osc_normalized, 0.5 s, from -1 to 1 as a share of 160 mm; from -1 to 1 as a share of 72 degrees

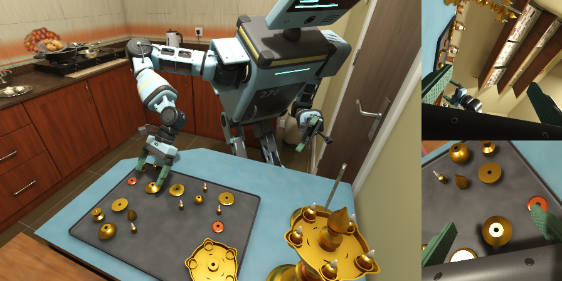R 274 -630 77, 29 -57 -77, -90 -44 -1, 108. L 348 -37 122, 53 -82 21, 2 26 96, 110. Base. Camera 858 -633 578, -77 31 -56, 38 93 -1

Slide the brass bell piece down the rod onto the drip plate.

[0.000, 0.020, -0.306, 0.000, 0.000, 0.000, -0.38, 0.000, 0.000, 0.000, 0.000, 0.000, 0.000, -1.00, 0.000, 0.000, 0.000]
